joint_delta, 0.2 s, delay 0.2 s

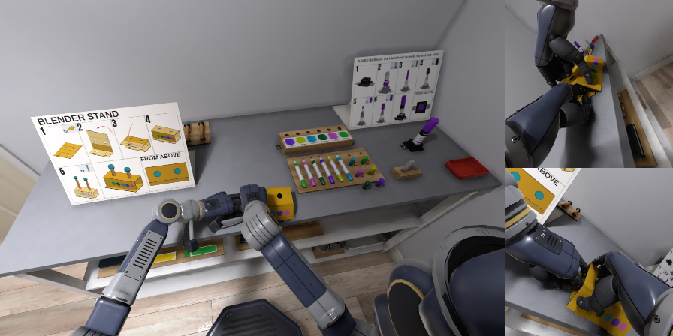R joints 12 -5 -46 110 -33 -65 37, 436 -59 46, 23 -1 -97, 97 -5 23, 48, tips 15 13 125, 15 107 123, 6 44 74, -10 40 66, -21 39 60. L joints 49 19 -75 83 71 -56 -72, 438 -10 -13, 15 -34 -93, -20 91 -36, 0, tips 27 -76 98, 21 -112 122, 5 -40 64, -13 -113 120, -21 -38 54. Torso joints 632. Base. Head -11 51. Camera 105 -14 647, 62 -12 -78, -18 -98 0

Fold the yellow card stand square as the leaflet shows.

R496472503498465536514485t504512499i500490503m500499499r500500500l500500500 L487508497494478504519500t500500500i500517506m500500500r500500499l500500500 B500500500 E499500
